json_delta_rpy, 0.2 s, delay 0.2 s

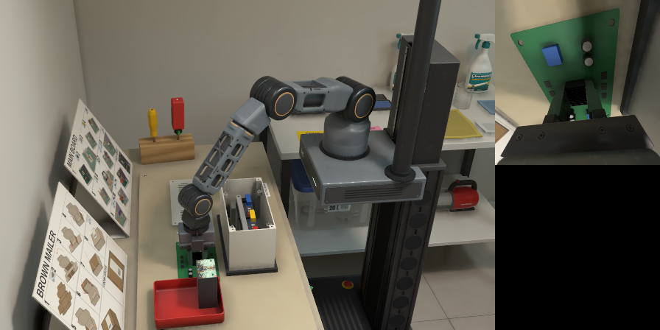R 542 278 829, 0 1 -100, -100 -1 0, 27. Base. Camera 595 1575 1920, -12 -84 -52, -99 13 2

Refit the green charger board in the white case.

{"arm": {"position": {"x": 0.0, "y": -0.3, "z": 22.6}, "rotation": {"roll": 0.1, "pitch": 0.1, "yaw": 0.0}, "grip": 0.00}}
